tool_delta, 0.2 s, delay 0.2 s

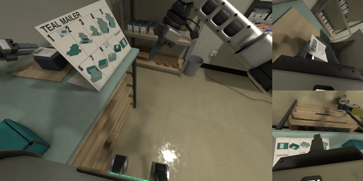R 66 241 383, -42 91 -1, 2 0 -100, 0. L -536 288 509, 43 40 81, 80 -59 -13, 55. Base. Head 10 51. Camera 395, 0 78 63, 100 0 0

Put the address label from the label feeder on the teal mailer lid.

R500500500 L500500500500500500460 B500500500 E501500
